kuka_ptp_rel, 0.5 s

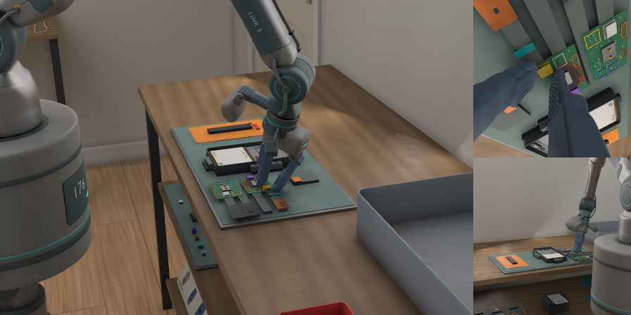R joints -7 53 101 24 41 -77, 520 122 33, -23 24 -94, -86 41 32, 20. Torso joints 232. Base. Camera 574 -1356 706, -7 92 -39, 100 6 -4

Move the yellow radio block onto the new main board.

PTP_REL {A1 0.16, A2 1.03, A3 -1.08, A4 -0.07, A5 0.16, A6 -0.05}
GRIP(20.5)
